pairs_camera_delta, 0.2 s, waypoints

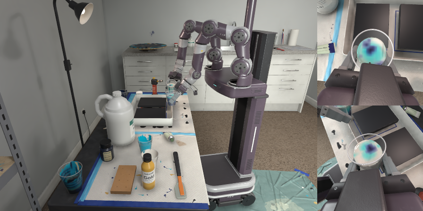R 92 -128 1538, -34 89 -31, -92 -25 30, 61. L 85 -35 1353, -63 73 27, 12 -26 96, 63. Base. Camera 648, -2 -91 -41

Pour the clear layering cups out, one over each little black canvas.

R: position x=-46 y=+7 z=-11 rotation rx=+3.2 ry=+1.7 rz=+3.4 grip=-2 | L: position x=-29 y=-4 z=+9 rotation rx=-2.8 ry=-6.6 rz=-4.7 grip=-2 | base forward=+0 left=+0 turn_left=+0.0
